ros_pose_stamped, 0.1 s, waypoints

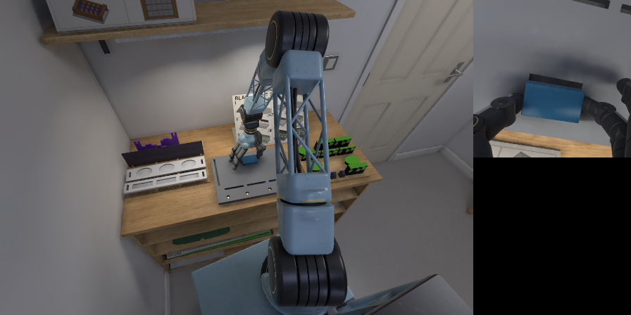R 652 -168 910, -12 2 -99, 4 100 2, 73, tips 0 -48 175, 30 95 176, 0 48 177, -30 95 176. Base. Camera 11 174 1779, 59 -25 -77, -38 -92 0
pose: {position: {x: 0.6517, y: -0.1683, z: 0.9096}, orientation: {x: -0.017, y: -0.998, z: -0.011, w: 0.058}}
gripper: {position: 0.0733}
thumb: {thumb_x: 0.0000, thumb_y: -0.0483, thumb_z: 0.1751}
index: {index_x: 0.0303, index_y: 0.0951, index_z: 0.1762}
middle: {middle_x: 0.0000, middle_y: 0.0483, middle_z: 0.1769}
ring: {ring_x: -0.0303, ring_y: 0.0951, ring_z: 0.1762}
base: {forward: 0.0000, left: 0.0000, turn_left: 0.000}

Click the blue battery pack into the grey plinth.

pose: {position: {x: 0.6463, y: -0.1672, z: 0.9145}, orientation: {x: -0.023, y: -0.992, z: -0.032, w: 0.122}}
gripper: {position: 0.0592}
thumb: {thumb_x: 0.0000, thumb_y: -0.0106, thumb_z: 0.1649}
index: {index_x: 0.0303, index_y: 0.0949, index_z: 0.1762}
middle: {middle_x: 0.0000, middle_y: -0.0107, middle_z: 0.1556}
ring: {ring_x: -0.0303, ring_y: 0.0949, ring_z: 0.1762}
base: {forward: -0.0001, left: 0.0000, turn_left: 0.001}
